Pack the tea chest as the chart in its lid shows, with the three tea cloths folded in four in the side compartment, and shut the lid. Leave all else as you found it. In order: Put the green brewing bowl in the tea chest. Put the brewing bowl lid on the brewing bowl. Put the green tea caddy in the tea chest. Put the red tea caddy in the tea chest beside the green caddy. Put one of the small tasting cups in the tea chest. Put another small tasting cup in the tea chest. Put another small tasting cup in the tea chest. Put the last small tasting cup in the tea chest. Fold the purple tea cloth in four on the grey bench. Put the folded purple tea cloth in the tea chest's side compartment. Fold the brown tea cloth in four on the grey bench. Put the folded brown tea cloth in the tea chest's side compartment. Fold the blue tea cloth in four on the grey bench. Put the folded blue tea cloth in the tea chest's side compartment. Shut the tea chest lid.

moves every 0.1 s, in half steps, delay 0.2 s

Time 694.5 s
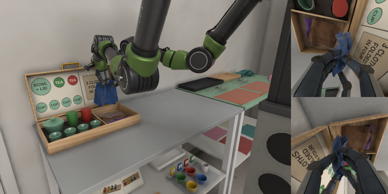C519 R456566490472596499554515417000t500491646i512505647m488507648e558526436 L444563481502597524431484571000t500510644i512497646m488498646e496531381

R498520499
R501506498501500503500 L501506498502500501500
hold
hold
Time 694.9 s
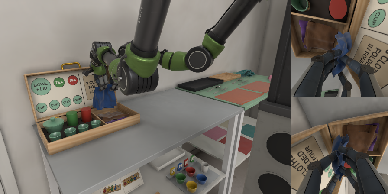C519 R454572491471596500554517418000t500491646i512505647m488507648e557526436 L442569481502597526432482571000t500510644i512497646m488498646e496531380

hold
hold
L503498499
R504498501 L504498501
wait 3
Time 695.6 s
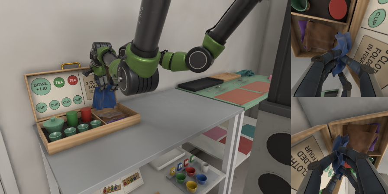C519 R454572491471596501554517418000t500491646i512505647m488507648e557526436 L442569481501597526432482571000t500510644i512497646m488498646e496531380

R504498498
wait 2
R506506494500502500500 L506506494
R510516492 L510514492
R514524490 L514524490
